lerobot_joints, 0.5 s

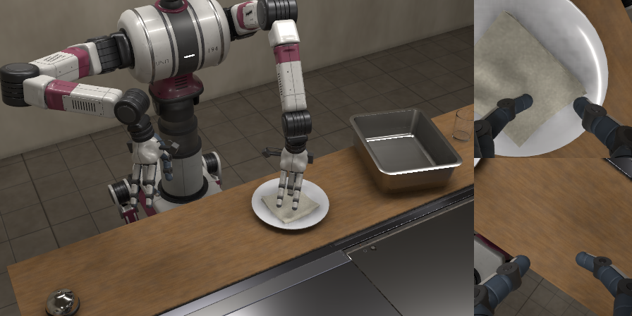R joints 117 56 72 106 101 73 -81, 548 -252 202, 20 17 -97, 64 -77 0, 49, tips 0 -34 145, 23 103 129, 0 32 146, -23 103 129. L joints 127 -7 9 85 -8 -41 -26, 567 150 49, -4 4 -100, -73 68 6, 43, tips 0 32 145, 23 -98 133, 0 -30 146, -23 -98 133. Torso joints 229. Camera 1728 -638 1231, -70 36 -61, 47 89 -1
{"right_j1.pos": 117.1, "right_j2.pos": 55.7, "right_j3.pos": 72.2, "right_j4.pos": 106.4, "right_j5.pos": 100.7, "right_j6.pos": 73.3, "right_j7.pos": -81.1, "right_grip.pos": 39, "right_thumb_x.pos": 0.0, "right_thumb_y.pos": -34.4, "right_thumb_z.pos": 144.9, "right_index_x.pos": 23.0, "right_index_y.pos": 102.7, "right_index_z.pos": 128.9, "right_middle_x.pos": 0.0, "right_middle_y.pos": 32.4, "right_middle_z.pos": 146.3, "right_ring_x.pos": -23.0, "right_ring_y.pos": 102.7, "right_ring_z.pos": 128.8, "left_j1.pos": 126.8, "left_j2.pos": -6.9, "left_j3.pos": 8.9, "left_j4.pos": 85.5, "left_j5.pos": -8.2, "left_j6.pos": -40.9, "left_j7.pos": -25.9, "left_grip.pos": 34, "left_thumb_x.pos": 0.0, "left_thumb_y.pos": 31.5, "left_thumb_z.pos": 145.2, "left_index_x.pos": 23.0, "left_index_y.pos": -98.4, "left_index_z.pos": 132.8, "left_middle_x.pos": 0.0, "left_middle_y.pos": -29.6, "left_middle_z.pos": 146.4, "left_ring_x.pos": -23.0, "left_ring_y.pos": -98.4, "left_ring_z.pos": 132.8, "t1.pos": 229.0}

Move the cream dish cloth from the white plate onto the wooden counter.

{"right_j1.pos": 117.1, "right_j2.pos": 55.6, "right_j3.pos": 72.2, "right_j4.pos": 106.4, "right_j5.pos": 100.7, "right_j6.pos": 73.3, "right_j7.pos": -81.1, "right_grip.pos": 39, "right_thumb_x.pos": 0.0, "right_thumb_y.pos": -34.3, "right_thumb_z.pos": 145.0, "right_index_x.pos": 23.0, "right_index_y.pos": 102.7, "right_index_z.pos": 128.8, "right_middle_x.pos": 0.0, "right_middle_y.pos": 32.2, "right_middle_z.pos": 146.7, "right_ring_x.pos": -23.0, "right_ring_y.pos": 102.8, "right_ring_z.pos": 128.7, "left_j1.pos": 124.0, "left_j2.pos": -7.3, "left_j3.pos": 8.4, "left_j4.pos": 84.5, "left_j5.pos": -8.4, "left_j6.pos": -38.9, "left_j7.pos": -25.6, "left_grip.pos": 35, "left_thumb_x.pos": 0.0, "left_thumb_y.pos": 31.6, "left_thumb_z.pos": 145.3, "left_index_x.pos": 23.0, "left_index_y.pos": -102.5, "left_index_z.pos": 128.9, "left_middle_x.pos": 0.0, "left_middle_y.pos": -30.4, "left_middle_z.pos": 146.4, "left_ring_x.pos": -23.0, "left_ring_y.pos": -102.5, "left_ring_z.pos": 128.9, "t1.pos": 229.0}
